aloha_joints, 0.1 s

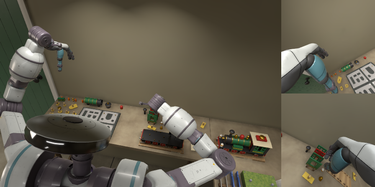R joints 86 50 -56 118 38 -87 61, 749 -206 152, 11 -2 -99, 99 -11 11, 13, tips 22 41 153, 34 74 154, 9 74 154. L joints 104 52 -30 99 64 -109 27, 728 394 476, 0 0 -100, -100 0 0, 119, tips 22 14 152, 33 -129 154, 9 -130 154. Torso joints 442. Base. Camera -212 -284 1115, 75 15 -64, 21 -98 1
[1.824, 0.912, -0.529, 1.729, 1.112, -1.903, 0.473, 1.00, 0.022, 0.014, 0.152, 0.033, -0.129, 0.154, 0.009, -0.130, 0.154, 1.501, 0.879, -0.981, 2.056, 0.656, -1.514, 1.069, 0.11, 0.022, 0.041, 0.153, 0.034, 0.074, 0.154, 0.009, 0.074, 0.154, 0.442, 0.000, 0.000, 0.000]

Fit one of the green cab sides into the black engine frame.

[1.827, 0.911, -0.528, 1.728, 1.113, -1.904, 0.474, 1.00, 0.022, 0.014, 0.152, 0.033, -0.130, 0.154, 0.009, -0.130, 0.154, 1.519, 0.832, -1.005, 2.003, 0.610, -1.498, 1.087, 0.06, 0.022, 0.041, 0.154, 0.034, 0.075, 0.154, 0.009, 0.074, 0.155, 0.441, 0.000, 0.000, 0.000]
